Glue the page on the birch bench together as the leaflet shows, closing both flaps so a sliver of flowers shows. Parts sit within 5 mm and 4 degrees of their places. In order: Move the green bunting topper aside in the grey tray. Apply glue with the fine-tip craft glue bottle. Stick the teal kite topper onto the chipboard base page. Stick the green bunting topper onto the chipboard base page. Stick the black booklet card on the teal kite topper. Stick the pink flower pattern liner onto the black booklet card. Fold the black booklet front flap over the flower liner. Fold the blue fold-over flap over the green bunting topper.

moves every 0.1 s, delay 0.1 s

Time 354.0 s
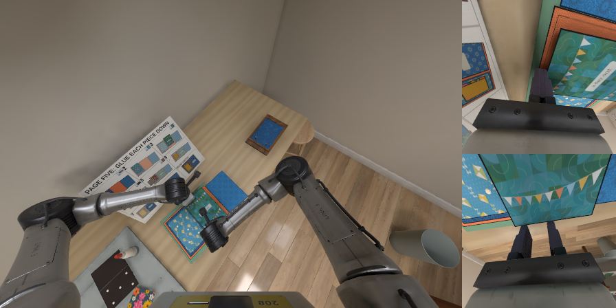C565 R487689243501600500570500572030e551618286 L450689281500600500572500430000e377616255 E500566

R500500500500500500500 L500500500500500500500
hold
hold
hold
R501503501 L502503502
R502506502500501500500 L503506503500501500500
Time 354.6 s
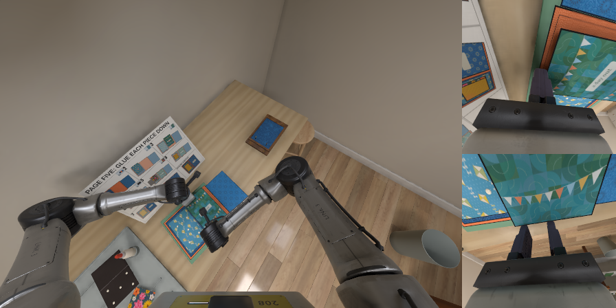C565 R487689243501600500570500572030e551618286 L450689281499600500572501430000e377616255 E500566

R503511503 L504511504
R502515503500501500500 L504515504500501500500
R501515502 L502514502500501500500
R500510500 L501510501
R500506500 L500506500
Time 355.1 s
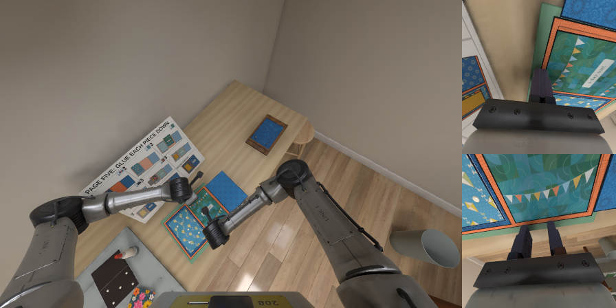C565 R488696244501600499571500571030e553620284 L451695283499600500570501429000e380619256 E500566

R500503500 L500504500
R501502499 L499502501
R501500498
R502499498 L497499502
R503497498 L498497502
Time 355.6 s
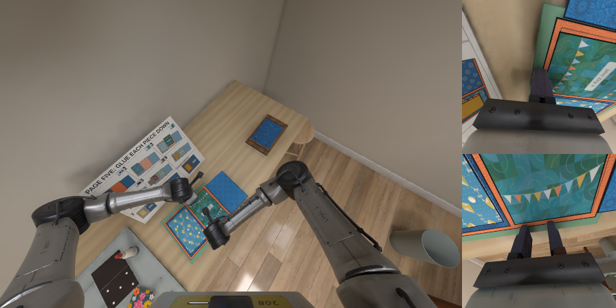C565 R488697244501600499571500571030e553622284 L451697283499600500570501429000e381620256 E500566

R504495497 L501495500
R506492496 L506495496500500500536
R510490495 L515497490
R513489494e508494504 L522499485
R516489493e509494504 L526500482
